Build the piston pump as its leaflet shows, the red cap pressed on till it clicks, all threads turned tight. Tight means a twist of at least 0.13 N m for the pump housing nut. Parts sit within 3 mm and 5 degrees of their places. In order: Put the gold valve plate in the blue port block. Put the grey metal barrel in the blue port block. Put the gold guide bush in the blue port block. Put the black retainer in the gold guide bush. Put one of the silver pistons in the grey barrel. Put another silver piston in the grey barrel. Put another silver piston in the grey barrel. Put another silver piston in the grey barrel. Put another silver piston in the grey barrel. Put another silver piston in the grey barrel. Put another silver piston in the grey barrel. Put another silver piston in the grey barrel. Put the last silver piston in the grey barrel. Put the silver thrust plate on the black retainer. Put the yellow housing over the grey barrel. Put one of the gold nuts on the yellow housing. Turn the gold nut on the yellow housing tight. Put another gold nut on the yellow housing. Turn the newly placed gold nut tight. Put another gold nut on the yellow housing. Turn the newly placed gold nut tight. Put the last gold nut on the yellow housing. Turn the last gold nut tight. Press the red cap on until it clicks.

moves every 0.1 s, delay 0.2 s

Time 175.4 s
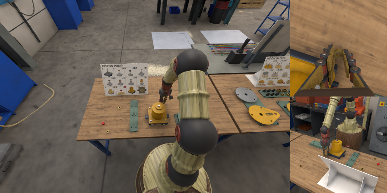C552 R541712397500600500588500548019e541562330

R501482495500481500500
R502484494500481500500
R502486492500480500500
R502487491500480500500
R503489489500480500500
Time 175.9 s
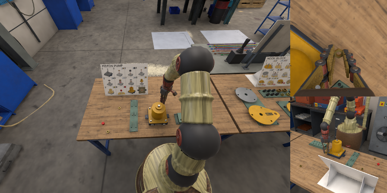C552 R542703395500600500566500575019e541557324

R504491488500481499500
R505493486500481499500
R505494484500480500500
R506496482500480500500
R507497481499480500500
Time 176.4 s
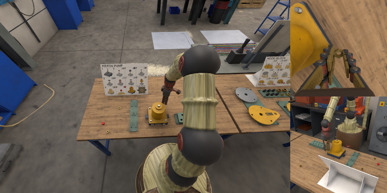C552 R544699390500600500537500593019e542553319

R507498480499481500500
R506498481500481500500
R506499481500480500500
R507499480500480500500
R507498480500480500500
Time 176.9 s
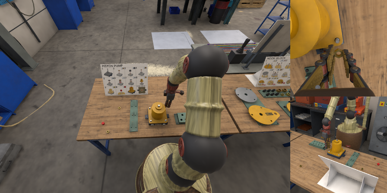C552 R547699381500600500504500600019e543550313

R507498480500481499500
R507498481500481499500
R506499480500480500500
R505499481500480500500
R504499480500480500500
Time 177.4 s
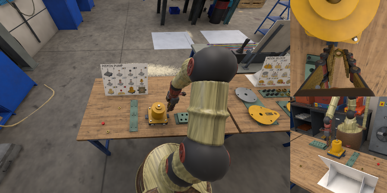C552 R551699372500600500470500595019e544548308

R503498481500480500500
R501498482500481500500
R499498482499481500500
R498498483499480500500
R496499483500480500500
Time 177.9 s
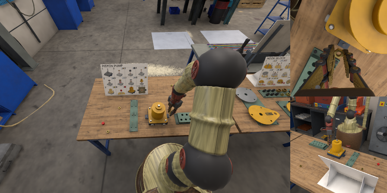C552 R552699363500600500439500579019e545546302

R494499484500480500500
R491499483500481500500
R490498484500481500500
R488498485500481500500
R488499487500481500500
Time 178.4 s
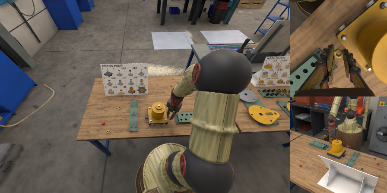C552 R550699356500600500416500554019e544544297

R488502491500484501500
R489504496500487501500
R491506500500491501500
R494505503500495500500
R497503502500498500500
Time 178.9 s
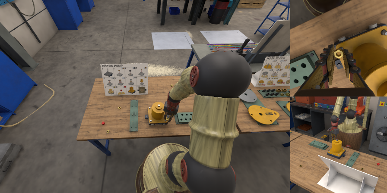C552 R544700352500600500405500530019e542543295

hold
hold
hold
R500499499
hold
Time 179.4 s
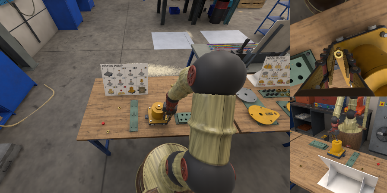C552 R543702352500600500403500526019e541544297

hold
hold
R501499499
hold
hold
hold
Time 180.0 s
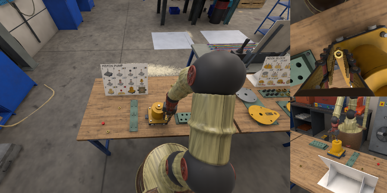C552 R543702352500600500403500526019e541544297

R500501500
R501504500
R501507499
R501507499
R500506498
R500504499
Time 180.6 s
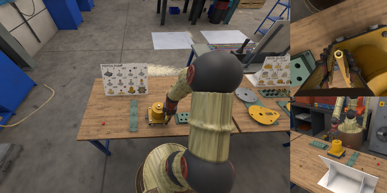C552 R543704353500600500403500526019e541545299

R500502499
hold
hold
R500501499500522500500
R500501499500544500500
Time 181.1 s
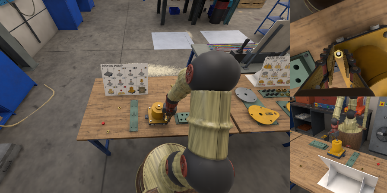C552 R543706353500600500403500526019e541546301

R500501498500557500500
R500501498500558500500
R500501498500558500500
R500501499500558500500
R500501499500558500500
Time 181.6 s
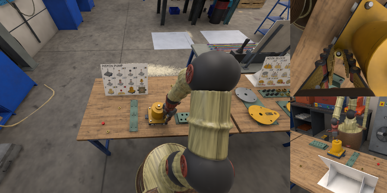C552 R543706353500600500449500586019e541546300

R500500499500559500500
R500500499500559500500
R500500499500558500500
R500500499500558500500
R500500499500555500500
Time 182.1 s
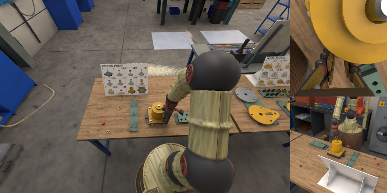C552 R543706353500600500545500589019e541546300

R500500499500537500500
hold
hold
hold
R500499499
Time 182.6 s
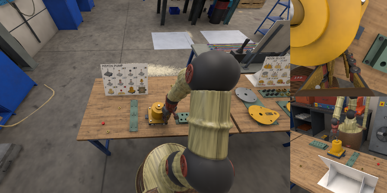C552 R543706353500600500588500547019e541546301

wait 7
R500499499500501500510
R500499499500501501506
R500500498502501504500
R501500498505497505500
R502499498505479503500
R502497499504460500500
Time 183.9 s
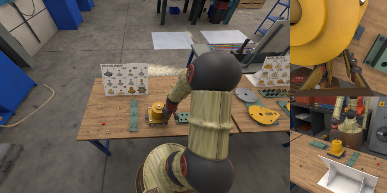C552 R543706352497600501589502546025e542546300

R500498499503449498500
R499499500503446498500
R500499500503445498500
R500499499503446498500
R501498499503446497500
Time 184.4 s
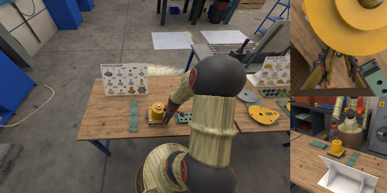C552 R543706352495600504535498594025e543547297

R500499498503446497500
R500498499503446497500
R500499499503446498500
R500499499503446498500
R500499499503449498489
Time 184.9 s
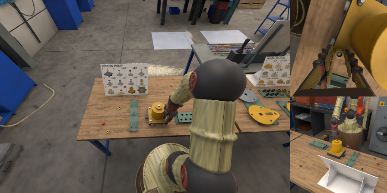C552 R543706352495600504445494584025e542548295

R500498499502466498500
R501498499501489499500
R501499499499518501500
R500499499498540502500
R500499500497552502500
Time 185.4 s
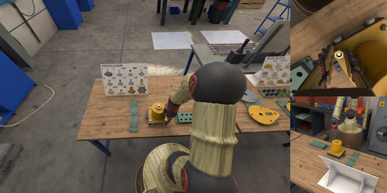C552 R543706352495600505410494542024e542549294

R501499499497554502500
R501499499498554503500
R501499499498554503492
R501499499497555503500
R501499499497555503500
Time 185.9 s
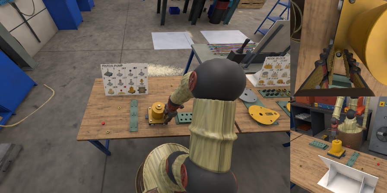C552 R543706352495600505476494597019e543548295

R501499498497554503500
R501499498497554503500
R501499498497554503500
R501499498497551502510
R501499498497534502506
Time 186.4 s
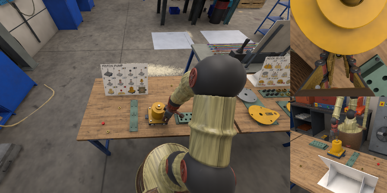C552 R543706352495600505564499577019e543547297

R501499498498512501500
R501499498500483500500
R501499498502460498500
R500498499503448497500
R500498500503446497500
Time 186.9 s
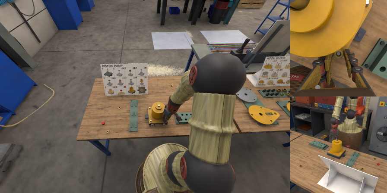C552 R543706352495600505579502561028e543546298

R500499500503446498500
R500499499503446498500
R500498499503446497500
R500498499503446497500
R500499499503446497500
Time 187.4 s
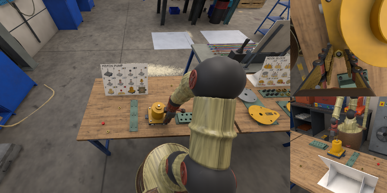C552 R543706352495600505498495600025e543547296

R500499499503446498500
R500499499503446498500
R501498500503449498489
R501499499502466498500
R500498499501489499500
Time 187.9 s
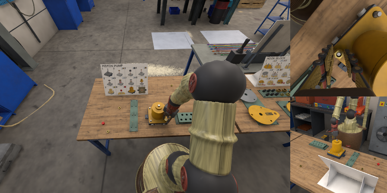C552 R543706352495600505419493558025e542549294

R500499498499518501500
R500499499498540502500
R501499499497552503500
R501499498497554503500
R501499498497554503492
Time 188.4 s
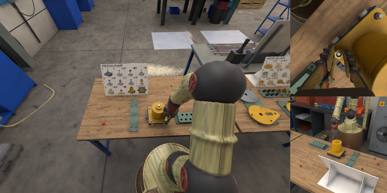C552 R543706352495600505422493562019e542549294

R501499499497555503500
R501499499497555503500
R501499499497554503500
R501499499497554502500
R501499499497554502500
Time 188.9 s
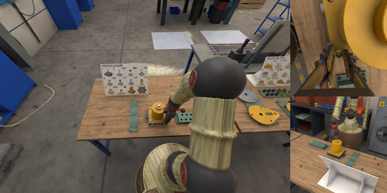C552 R543706352495600505513496599019e543547296

R501499499497554503500
R501499499497551503510
R501499499498534502506
R501499499499515501500
hold
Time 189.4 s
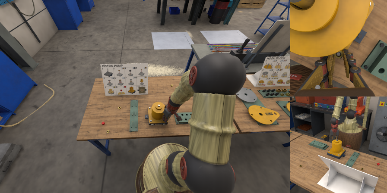C552 R543706352495600505586502551019e543546298

hold
hold
hold
hold
hold
R500498499501479499500
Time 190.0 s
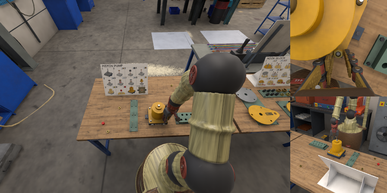C552 R543707352495600505589503546025e543546298

R499498499502458498500
R499498499503447497500
R500499499503446497500
R500499498503446498500
R500499499503446498500
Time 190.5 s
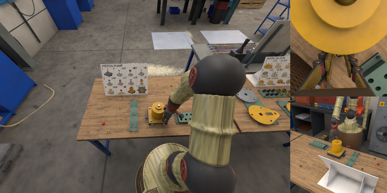C552 R543706352495600505552498585025e543547297

R500498500503446497500
R501499499503446497500
R500499499503446498500
R500499499503446498500
R500498499503446497500
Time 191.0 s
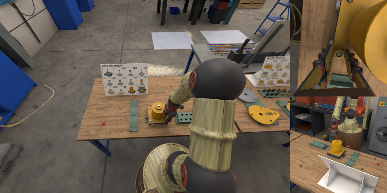C552 R543707352495600504462494592025e542548296

R500498499503450497489
R500498499502467498500
R501498499501489500500
R501499499499518501500
R501499499498540502500
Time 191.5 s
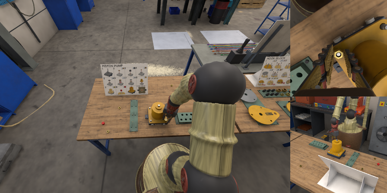C552 R543706352495600505409494540025e542549294

R500499499497551503500
R501499499497554503500
R501499499497554503492
R501499499497554502500
R501499499497554502500
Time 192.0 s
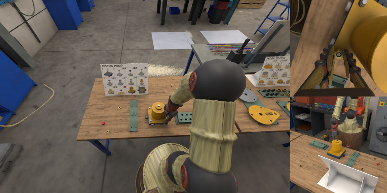C552 R543706352495600504458494591019e542548295

R501499498497554503500
R501499498498554503500
R501499498497554503500
R501499498497554502500
R501499498497551503510
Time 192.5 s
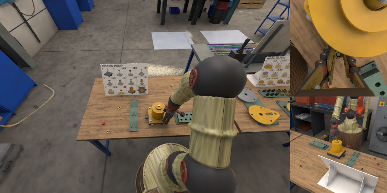C552 R543706352495600506548498587019e543547296

R501499498498534502506
R501499498498511501500
R500499498500482499500
R500499500502460498500
R500499500503448498500
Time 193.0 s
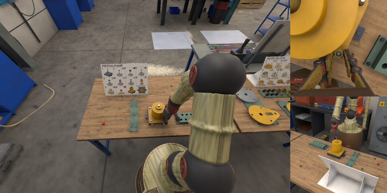C552 R543706352495600505587502549026e543546298

R500498500503446498500
R500499498503446497500
R500499499503446497500
R500499499503446497500
R500498499503446498500
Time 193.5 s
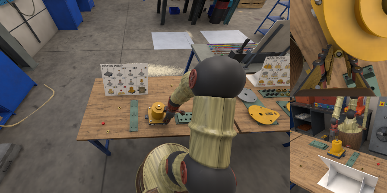C552 R543707352495600505517496598025e543547297

R500498499503446498500
R501498499503446497500
R500499499503446497500
R500499499503450498489
R500499499502467499500
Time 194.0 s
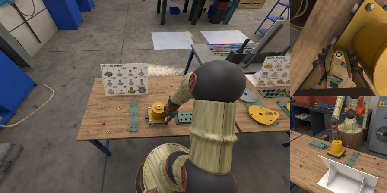C552 R543706352495600505431493572025e542549295

R501498499501489499500
R500499499499517501500
R500499499498539502500
R500499499497552503500
R501499499497554502500
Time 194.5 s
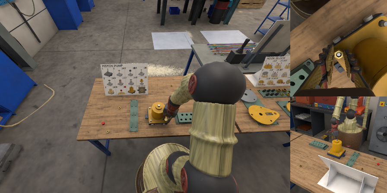C552 R543707352495600505416493555020e542549294

R501499499497554503500
R501499499497554503492
R501499499497554503500
R501499498497554502500
R501499498497554502500
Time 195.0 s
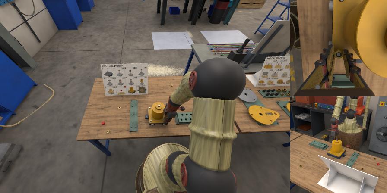C552 R543707352494600505494495600019e543548296

R501499498497554503500
R501499498497554503500
R501499498497551503510
R501499498497534502506
R501499498498515501500
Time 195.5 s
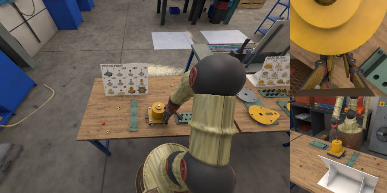C552 R543707352495600505577501564019e543547297

hold
hold
hold
hold
hold
